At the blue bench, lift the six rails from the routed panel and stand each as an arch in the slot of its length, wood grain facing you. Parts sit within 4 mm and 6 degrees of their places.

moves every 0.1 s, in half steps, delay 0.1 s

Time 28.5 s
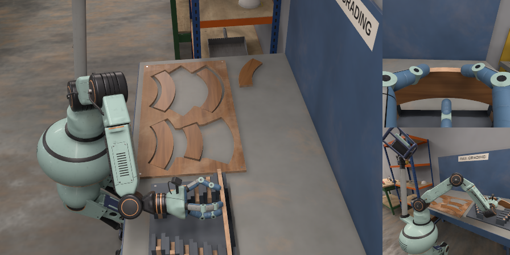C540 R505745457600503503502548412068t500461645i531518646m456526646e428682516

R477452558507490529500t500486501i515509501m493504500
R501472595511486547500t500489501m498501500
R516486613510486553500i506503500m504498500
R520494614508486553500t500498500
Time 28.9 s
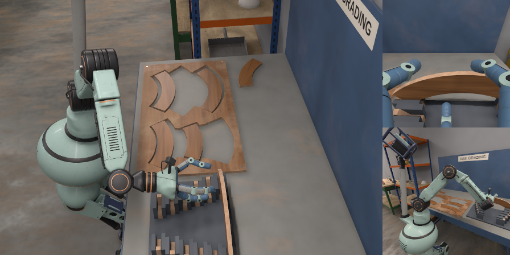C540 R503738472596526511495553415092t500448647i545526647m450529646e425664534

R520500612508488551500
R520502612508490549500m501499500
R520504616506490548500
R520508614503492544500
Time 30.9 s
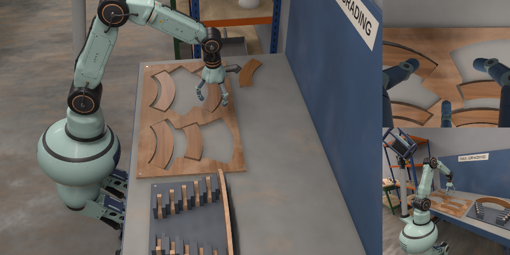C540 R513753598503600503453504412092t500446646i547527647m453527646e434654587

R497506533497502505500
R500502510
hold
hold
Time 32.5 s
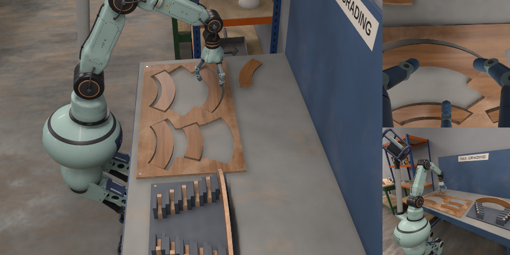C540 R512754633500600500452500412092t500446646i547527647m453527646e434654616

B500526500
B500521500
B500515500
B500509500
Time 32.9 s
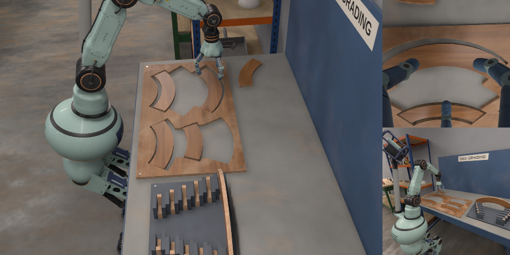C540 R512754642500600500452500412092t500446646i547527647m453527646e434654626

hold
hold
hold
hold
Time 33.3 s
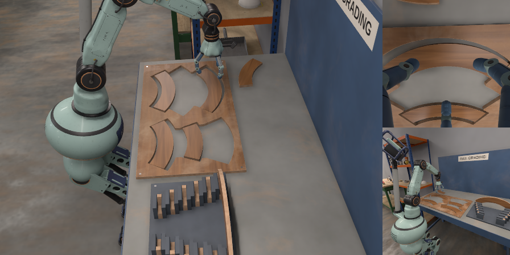C540 R512754642500600500452500412092t500446646i547527647m453527646e434654626

hold
R506528501500498500500
R511556502500496500500
R515566506500496500500
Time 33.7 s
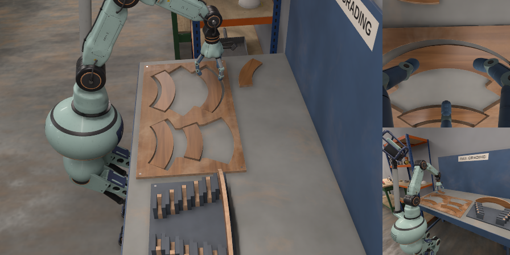C540 R513760642500600500454500411092t500446646i547527647m453527646e437656627

R513560506500496498500
R509556503
R504550501500498500500
R502538500
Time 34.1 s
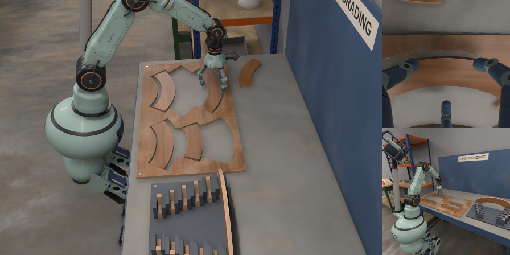C540 R515773643500600500456500410092t500446646i547527647m453527646e444661628

R500524500
R493512505
R485504510
R484502513
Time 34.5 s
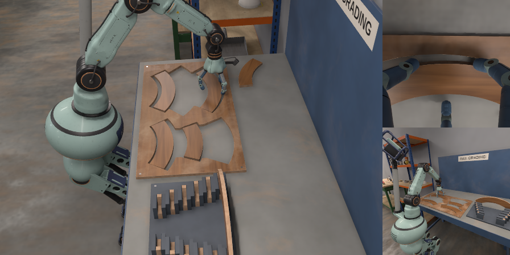C540 R513776644500600500456500410093t500446646i548527646m453527646e444661629

R484502513
R489500508500500500500i498501500
R498500502
R506502499i497501500
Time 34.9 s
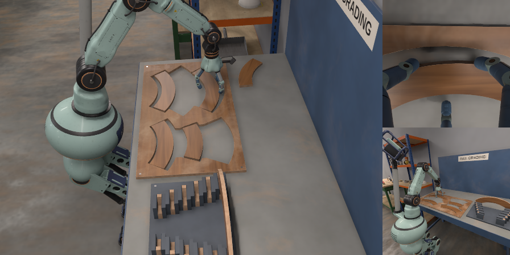C540 R511776646500600499456500410093t500446646i549527646m453527646e443661629

R512504500i496501500
R510508500
R504510501i499500500
R502506500i501499500
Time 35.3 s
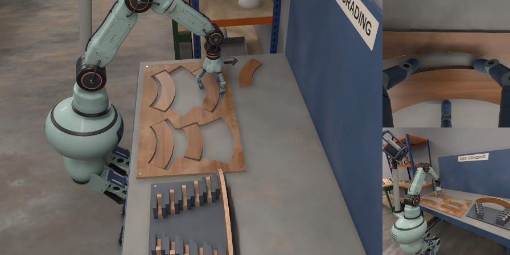C540 R513778646500600500456500410092t500446646i546528646m453527646e445662630

R500502500
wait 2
Rt500506500i494497500m506497500
Rt500512500i489494500m511493500
Rt500512500i489494500
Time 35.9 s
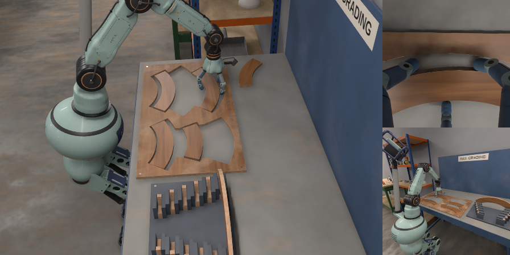C540 R513778646500600500456500410087t500449646i544526646m455526646e445662630

Rt500512500i498499500m511494500
Rt500512500i502502500m499500500
Rt500501500i498500500m502499500
Rt500503499i489495499m509495499
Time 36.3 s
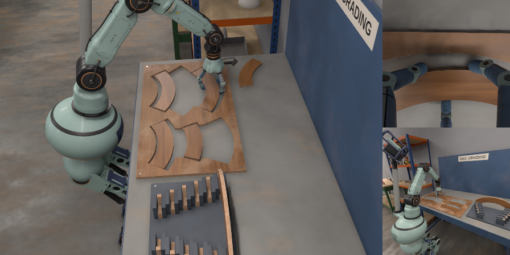C540 R513778646500600500456500410074t500461647i542524647m458525646e445662630

Rt500507497i483491497m517489497
R500500500t500512497i481490496m521487496
Ri485495497m521488495
Ri487500498m520488496
